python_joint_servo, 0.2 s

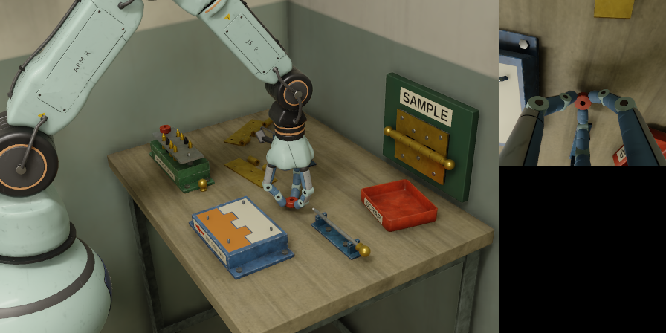R joints 8 29 106 2 37 10, 460 -71 30, -1 0 -100, 94 -34 -1, 21, tips 0 -18 147, 16 9 147, -16 9 146. Torso joints 269. Base. Camera -117 -1009 728, 40 78 -49, 87 -49 -6
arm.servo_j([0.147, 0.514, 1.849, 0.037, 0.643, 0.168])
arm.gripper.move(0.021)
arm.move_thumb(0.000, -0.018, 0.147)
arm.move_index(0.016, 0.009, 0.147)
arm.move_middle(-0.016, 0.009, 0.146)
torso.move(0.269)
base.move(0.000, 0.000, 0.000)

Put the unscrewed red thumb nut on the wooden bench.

arm.servo_j([0.147, 0.527, 1.852, 0.038, 0.624, 0.165])
arm.gripper.move(0.006)
arm.move_thumb(0.000, -0.009, 0.142)
arm.move_index(0.005, 0.002, 0.141)
arm.move_middle(-0.007, 0.003, 0.141)
